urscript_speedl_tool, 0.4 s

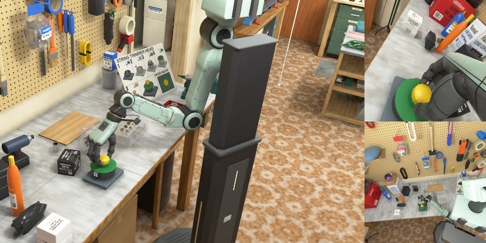R -230 1023 1405, 1 100 0, -68 1 -74, 39, tips 19 27 148, 31 85 150, 8 84 149, -13 49 71. Base. Camera 1128, 5 50 86, 100 -10 0

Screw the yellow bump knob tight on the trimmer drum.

speedl(in_tool([0.000, -0.001, -0.001, -0.01, -0.01, 1.31]), a=5)
rq_move(202)
set_thumb([-0.002, -0.024, 0.008])
set_index([0.002, 0.013, 0.001])
set_middle([0.000, 0.013, 0.003])
set_ring([0.000, 0.004, -0.007])
set_base([0.000, 0.000, 0.000])
